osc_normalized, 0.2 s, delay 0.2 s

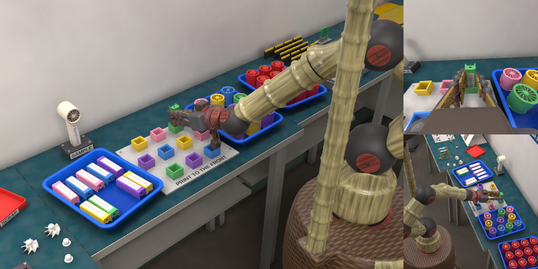R 550 278 872, 90 19 -39, 21 -98 1, 24. Base. Camera -565 781 1660, 72 -38 -58, -47 -88 -1

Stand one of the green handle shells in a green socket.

[0.000, 0.000, 0.000, 0.000, 0.000, 0.000, 0.48, 0.000, 0.000, 0.000]
